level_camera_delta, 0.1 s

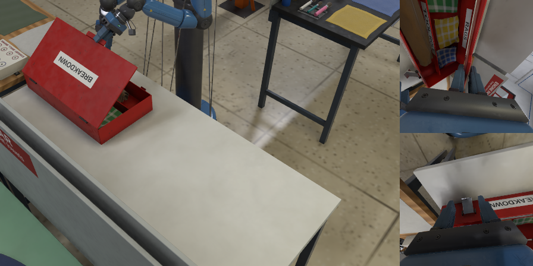R -440 1209 1735, -20 96 -21, 74 0 -67, 54. L -401 1024 1517, -72 61 -34, -43 -77 -47, 15. Base. Camera 1305, 2 72 69, 100 -3 0

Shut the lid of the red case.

R500500500 L509516510498500502499 B500500500
